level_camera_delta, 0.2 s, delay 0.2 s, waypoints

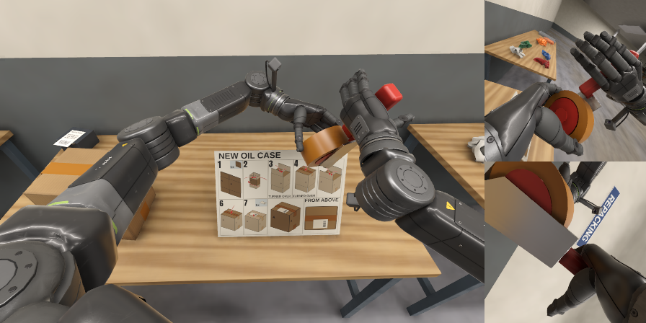R 275 224 408, 72 -8 69, -69 -20 69, 96, tips 15 -12 123, 21 102 125, 4 106 125, -13 106 122, -28 104 102. L 189 328 408, 26 38 -89, -96 1 -27, 96, tips 15 13 122, 21 -105 123, 3 -105 125, -13 -100 121, -28 -99 105. Base. Head 29 43. Camera 1483, 0 69 72, 100 0 0

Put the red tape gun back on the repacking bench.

R490500495500500501500t500501501i500502499m500500500r500500500l500501500 L499499500500500500493t498465502i498527504m502522500r503507501l500498500 B500500500 E499500
